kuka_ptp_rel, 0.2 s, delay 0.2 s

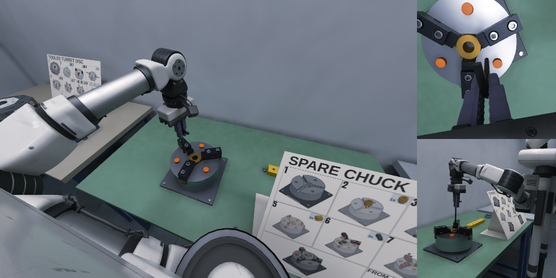R joints -100 111 70 113 63 99 -93, 557 249 283, 0 0 -100, -96 26 0, 8. Torso joints 668. Base. Camera 247 29 613, 67 25 -70, 35 -94 0

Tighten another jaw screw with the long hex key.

PTP_REL {A1 -1.18, A2 0.65, A3 -0.37, A4 0.83, A5 -1.17, A6 -0.16, A7 -14.96}
GRIP(0.0)
SET_torso({t1 -1.8})
